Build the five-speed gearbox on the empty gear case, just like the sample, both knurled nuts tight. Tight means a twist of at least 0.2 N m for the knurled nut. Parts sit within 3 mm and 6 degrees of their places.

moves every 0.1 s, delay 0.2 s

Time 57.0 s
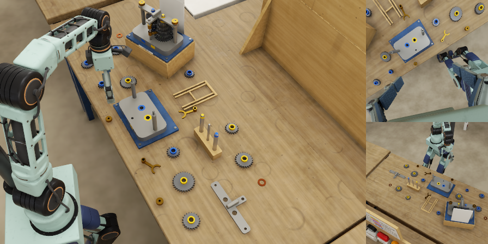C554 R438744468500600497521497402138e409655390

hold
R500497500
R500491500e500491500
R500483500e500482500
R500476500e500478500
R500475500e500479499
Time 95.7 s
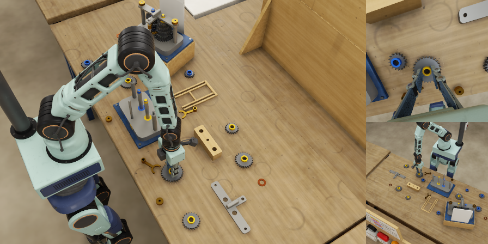C554 R492811424500600500549500413026e468655424

R487457532499498500500
R487458535500498500500
R487459535500498500500
R487458536500498500500
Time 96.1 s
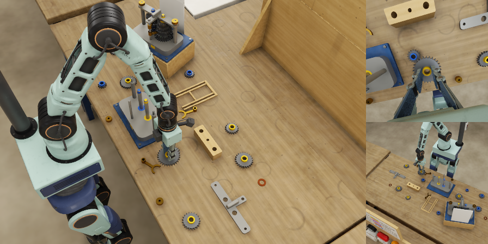C554 R487793436500600500551500414026e448643431

R485462537500498500500
R485466539501498500500
R483475544501497501500
R482485547500497501500
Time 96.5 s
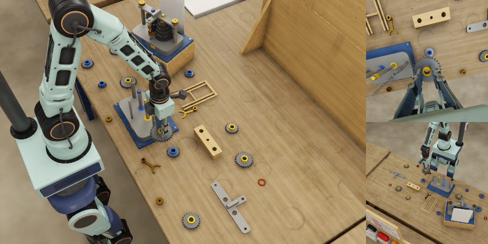C554 R480775454500600500554499416026e430636431

R485495540500498500500
R489499530501498500500
R494500516
hold
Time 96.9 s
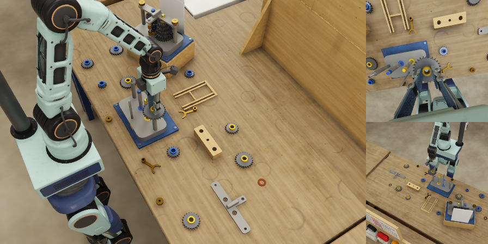C554 R473771471500600499557500418026e428636435

R500499500
hold
R499499501
R496500507
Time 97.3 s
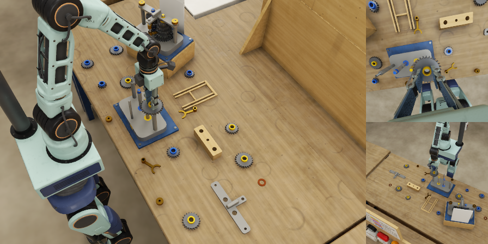C554 R473771472500600500558500418026e428636435

R491502515
R488503521
R487502522
R488501520
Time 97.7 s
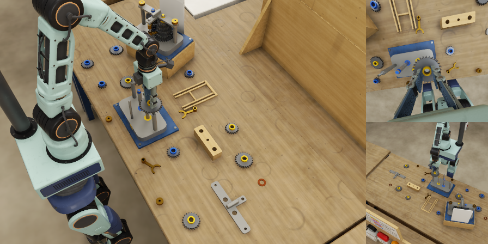C554 R470772477500600500557500418026e428636438

R491502515
R495504508
R499505502
R500506499
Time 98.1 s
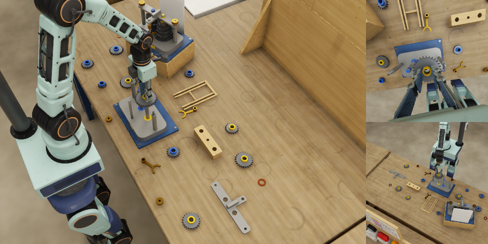C554 R466774485500600500558500418026e428637441

R500508499
R500515500
R500523500
R500529500
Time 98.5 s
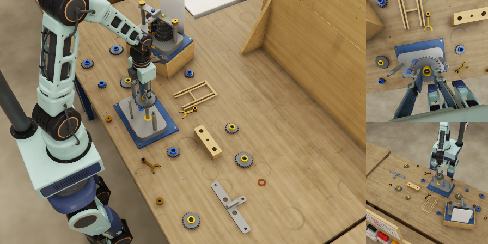C554 R466777485500600500558501418026e431639444

R499532500
R499533500
R500532500
R500527499
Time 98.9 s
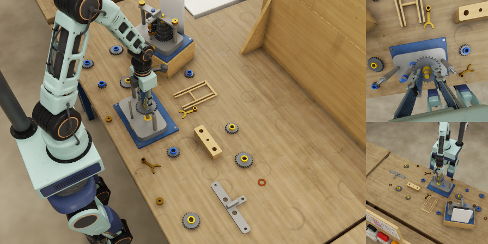C554 R466791485499600500558500418026e439645453

R500522499
R500516500
R500511500
R499505500
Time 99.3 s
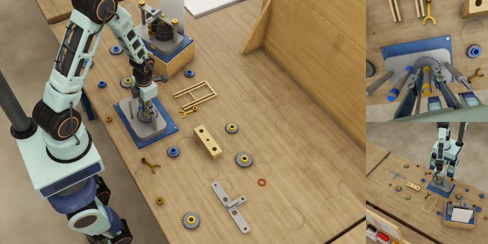C554 R466803485500600500558501418026e445652460

R499501499
hold
hold
R500501500500500500513
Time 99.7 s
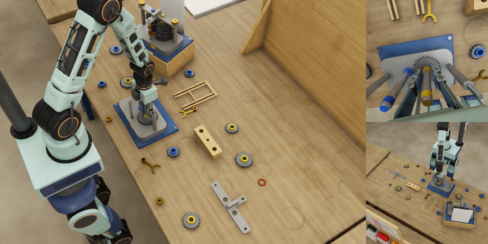C554 R466805485500600500558501418026e446653461

hold
hold
hold
hold
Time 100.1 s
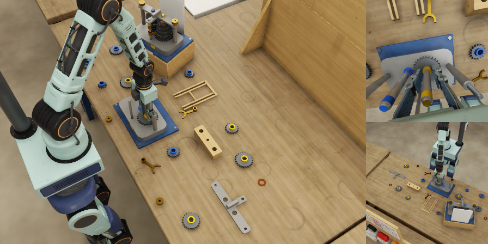C554 R466805485500600500558500418039e446653461

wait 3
R500488500499500500503
R500473500
R500459500500500500500
R500452500
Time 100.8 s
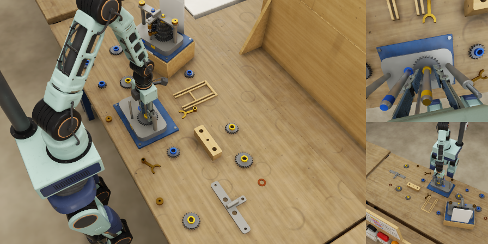C554 R466800485500600500558500418042e442649458

R498450502
R494452506
R482467517499501500500
R471483530
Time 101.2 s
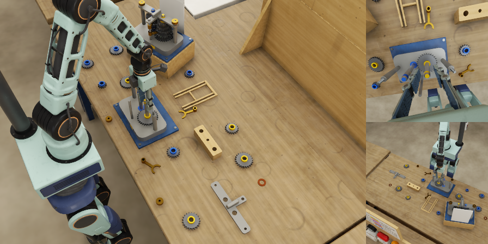C554 R465781485500600500558500418042e430639445

R463494537499502500500
R463500536500502500500
R464507534500502501500
R465515534501502501500
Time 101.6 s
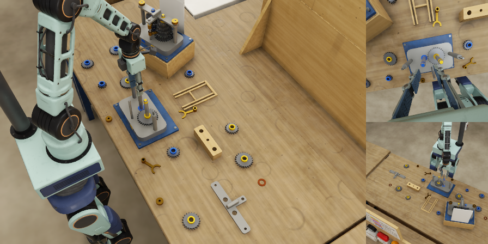C554 R452774498501600499556499417042e424639448

R467522533
R468526531501501500500
R468528531500502500500
R469528530
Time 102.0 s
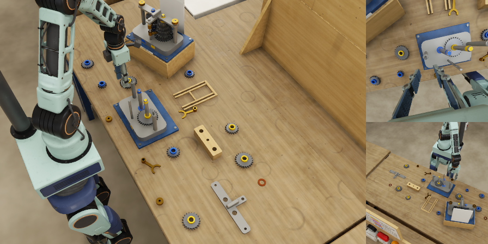C554 R437781512500600500554500416042e422644461

R469528530501501500500
R468529530501502500500
R469528530
R470527529501501501500
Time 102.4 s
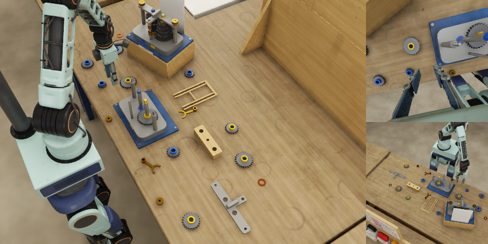C554 R423794525500600499552499414042e416654477

R476522523
R483516517501501500500
R491508509
hold
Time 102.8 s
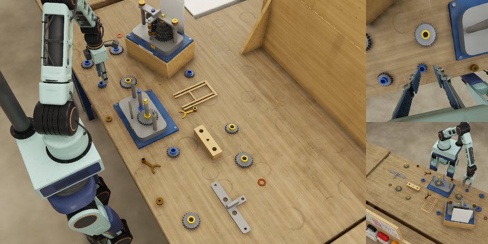C554 R411805537500600499550499413042e411664487

hold
hold
R499509500501500500500
R498517500
